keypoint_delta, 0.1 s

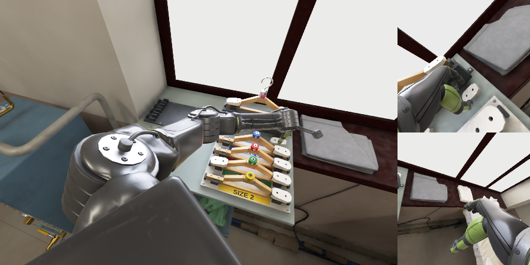R 515 241 153, 0 100 0, 81 0 59, 96, tips 15 -12 123, 21 106 124, 4 106 125, -13 107 122, -28 104 102. L 372 598 512, 4 100 5, -54 6 -84, 30, tips 15 -16 124, 15 -78 125, 6 -43 74, -10 -40 66, -21 -39 60. Base. Head 54 48. Camera 640, 0 74 67, 100 0 0

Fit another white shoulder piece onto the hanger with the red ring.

R500500500500500500500501500 L501507501498499496502498504t500501500i500500500m500500500r500500501l500500501 B500500500
